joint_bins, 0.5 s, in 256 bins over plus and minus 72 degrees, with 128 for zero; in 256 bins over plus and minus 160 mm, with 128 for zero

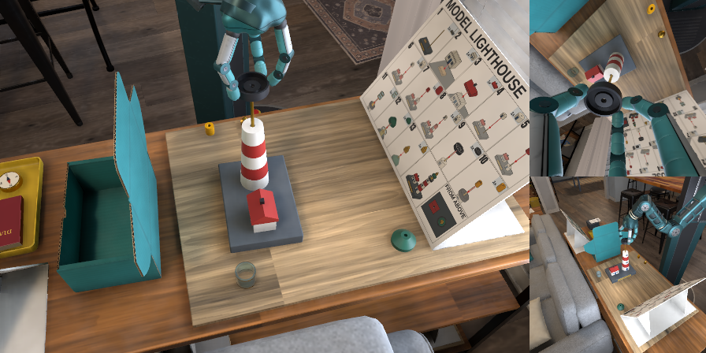R joints 77 34 106 -23 -104 -143, 168 -480 301, 14 -7 -99, 55 84 2, 42, tips 0 -57 154, 13 7 153, -13 8 155. Torso joints 744. Base. Camera 343 -1026 792, -18 57 -80, 96 29 -1

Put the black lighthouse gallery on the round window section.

128 127 125 128 130 129 46 128 128 128 128 128 128 128 128 128 128 128 128 128
